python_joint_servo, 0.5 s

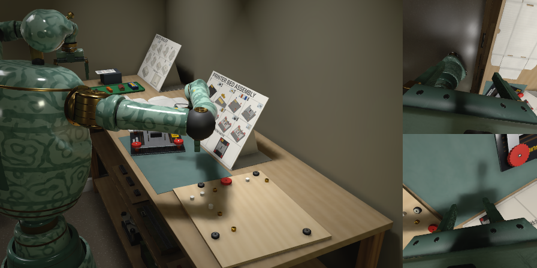R joints 87 71 -77 111 -130 110 60, 459 -364 82, 1 1 -100, 83 56 1, 59. L joints 142 55 -118 108 149 -109 135, 463 286 239, 0 0 -100, 78 -62 0, 110. Torso joints 259. Base. Camera -659 -1074 720, 78 48 -41, 53 -85 1
right.servo_j([1.512, 1.236, -1.348, 1.936, -2.272, 1.915, 1.053])
right.gripper.move(0.059)
left.servo_j([2.487, 0.952, -2.065, 1.891, 2.594, -1.902, 2.349])
left.gripper.move(0.110)
torso.move(0.259)
base.move(0.000, 0.000, 0.000)

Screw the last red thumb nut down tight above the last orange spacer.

right.servo_j([1.513, 1.495, -1.386, 1.928, -2.183, 1.824, 0.171])
